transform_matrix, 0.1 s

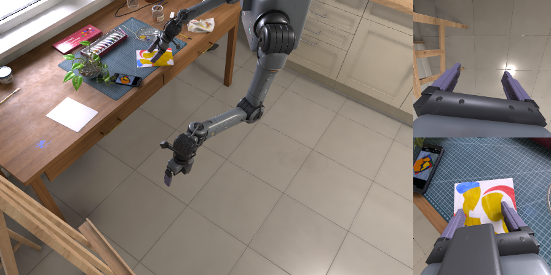R 508 -402 25, 64 10 -77, 15 -99 0, 84. L 415 459 93, 16 -2 -99, -79 -60 -11, 94. Base. Camera 429 1268 1344, -10 -62 -78, -99 11 3
right matrix: 0.756 0.153 0.636 0.508 0.117 -0.988 0.099 -0.402 0.644 0.000 -0.765 0.025; gripper: 0.084
left matrix: 0.593 -0.790 0.156 0.415 -0.797 -0.603 -0.025 0.459 0.114 -0.110 -0.987 0.093; gripper: 0.094
base: 0.000 0.000 0.000

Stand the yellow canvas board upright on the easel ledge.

right matrix: 0.762 0.222 0.609 0.470 0.173 -0.975 0.139 -0.398 0.625 0.000 -0.781 0.016
left matrix: 0.593 -0.790 0.155 0.413 -0.797 -0.603 -0.023 0.459 0.112 -0.110 -0.988 0.092
